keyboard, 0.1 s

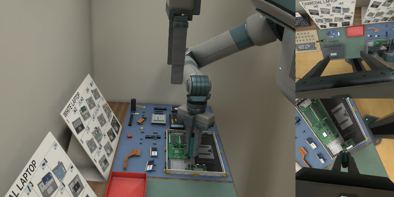R 183 640 1031, 0 100 1, 74 0 -67, 19. L 68 223 713, 0 100 0, 0 0 100, 128. Base. Camera 736, 1 39 92, 100 -3 0

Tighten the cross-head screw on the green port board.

R> e13 x18
